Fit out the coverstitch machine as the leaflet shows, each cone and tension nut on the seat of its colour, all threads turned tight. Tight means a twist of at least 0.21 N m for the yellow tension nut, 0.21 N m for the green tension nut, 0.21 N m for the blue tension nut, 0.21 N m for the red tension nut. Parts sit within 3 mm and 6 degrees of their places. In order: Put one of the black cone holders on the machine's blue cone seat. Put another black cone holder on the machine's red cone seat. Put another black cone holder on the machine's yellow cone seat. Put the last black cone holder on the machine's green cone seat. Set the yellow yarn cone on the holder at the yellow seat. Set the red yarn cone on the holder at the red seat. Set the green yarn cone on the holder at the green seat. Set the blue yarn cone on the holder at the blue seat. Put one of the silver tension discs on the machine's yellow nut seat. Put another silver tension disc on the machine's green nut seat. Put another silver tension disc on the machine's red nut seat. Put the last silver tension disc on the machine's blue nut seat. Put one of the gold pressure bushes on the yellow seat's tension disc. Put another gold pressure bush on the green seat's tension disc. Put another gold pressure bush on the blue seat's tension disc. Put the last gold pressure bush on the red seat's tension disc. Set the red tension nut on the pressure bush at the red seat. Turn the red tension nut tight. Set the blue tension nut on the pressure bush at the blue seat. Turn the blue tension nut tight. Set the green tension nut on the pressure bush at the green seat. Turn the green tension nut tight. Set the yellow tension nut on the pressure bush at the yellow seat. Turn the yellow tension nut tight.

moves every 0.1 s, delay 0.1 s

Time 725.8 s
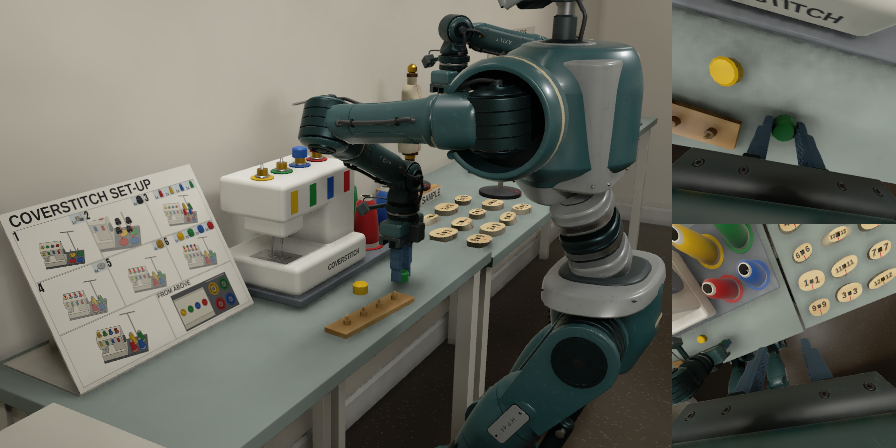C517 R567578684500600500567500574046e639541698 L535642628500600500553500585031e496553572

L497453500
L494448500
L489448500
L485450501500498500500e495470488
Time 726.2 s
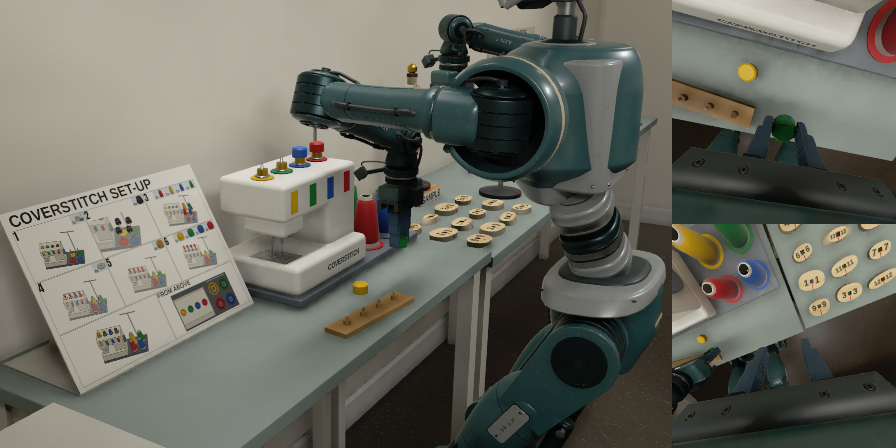C517 R567578684500600500567500574046e639541698 L533621628500600500553500585031e493541568

L483459501500492500500e496474488
L483468501499485500500
L482472501500481500500
L479471502500481501500
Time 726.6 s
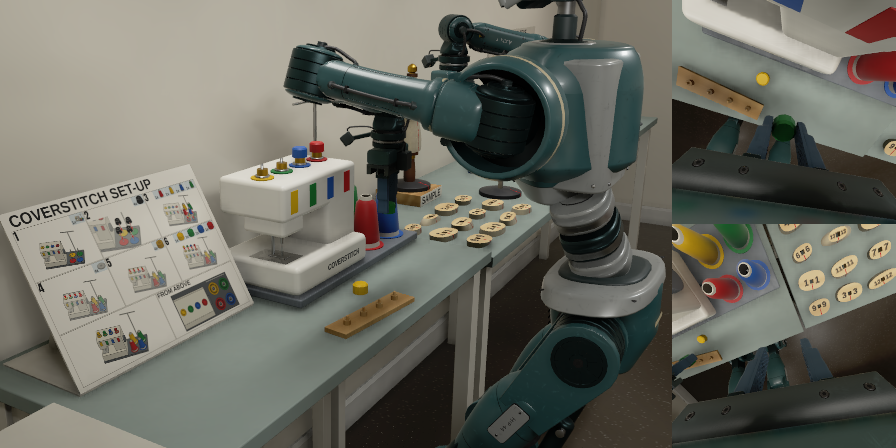C517 R567578684500600500567500574046e639541698 L525606628500600500537500593031e491532563

L475470502500481501500
L472470502500481500500
L470470502500481500500
L468469502500481500500
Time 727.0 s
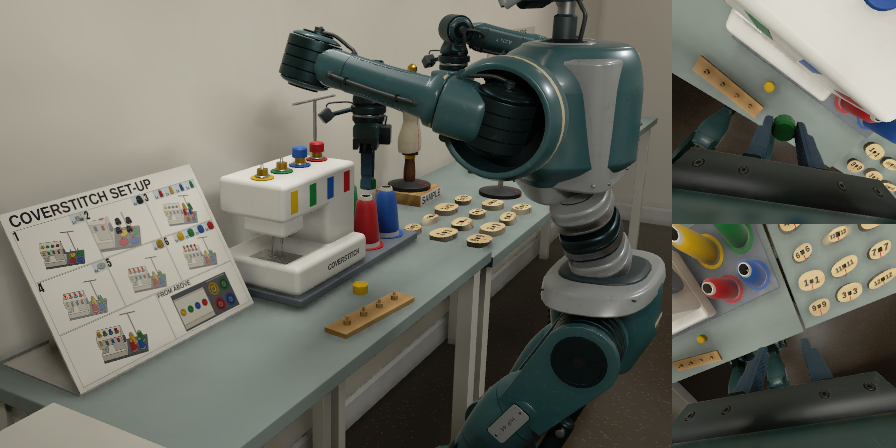C517 R567578684500600500567500574046e639541698 L514593629500600500510500600031e490526558

L469469502500481500500
L469468502500481500500
L471470502500481501500
L472473502500481501500
